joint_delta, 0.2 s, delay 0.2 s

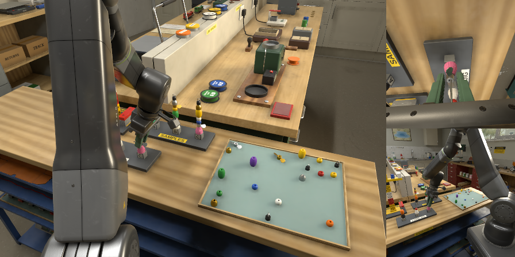R joints -38 39 92 27 44 96, 435 312 83, -8 34 -94, -97 -24 0, 21. Torso joints 462. Base. Camera -19 -256 624, 64 50 -58, 60 -80 -3

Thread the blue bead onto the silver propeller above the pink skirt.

R499433479466580550500
